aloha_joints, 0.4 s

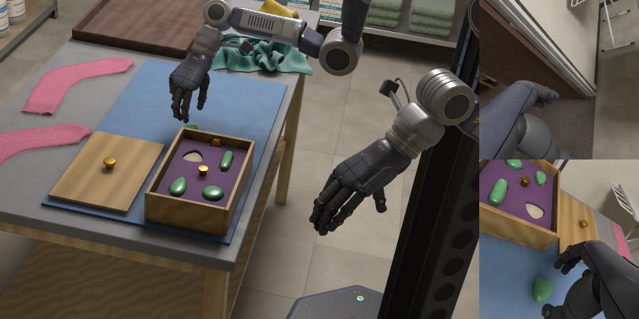R joints 46 11 -8 80 37 -81 -76, 424 -346 72, 0 0 -100, 82 58 0, 54, tips 15 12 124, 24 81 125, 7 81 125, -10 40 66, -22 39 59. L joints 96 40 -76 123 43 -86 6, 397 333 284, 0 0 -100, -100 0 0, 96, tips 15 12 123, 21 -106 124, 4 -106 125, -13 -107 122, -28 -104 102. Torso joints 731. Base. Camera 961 1121 1025, -34 -75 -57, -93 36 8
[1.672, 0.694, -1.333, 2.145, 0.754, -1.505, 0.113, 1.00, 0.015, 0.012, 0.123, 0.021, -0.106, 0.124, 0.004, -0.106, 0.125, -0.013, -0.107, 0.122, -0.028, -0.104, 0.102, 0.805, 0.189, -0.135, 1.405, 0.652, -1.420, -1.331, 0.56, 0.015, 0.012, 0.124, 0.024, 0.081, 0.125, 0.007, 0.081, 0.125, -0.010, 0.040, 0.066, -0.022, 0.039, 0.059, 0.731, 0.000, 0.000, 0.000]

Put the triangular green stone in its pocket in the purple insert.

[1.672, 0.694, -1.333, 2.145, 0.754, -1.505, 0.113, 1.00, 0.015, 0.012, 0.123, 0.021, -0.106, 0.124, 0.004, -0.106, 0.125, -0.013, -0.107, 0.122, -0.028, -0.104, 0.102, 0.801, 0.187, -0.135, 1.362, 0.655, -1.381, -1.355, 0.56, 0.015, 0.012, 0.124, 0.024, 0.082, 0.125, 0.007, 0.081, 0.125, -0.010, 0.040, 0.066, -0.021, 0.039, 0.059, 0.731, 0.000, 0.000, 0.000]
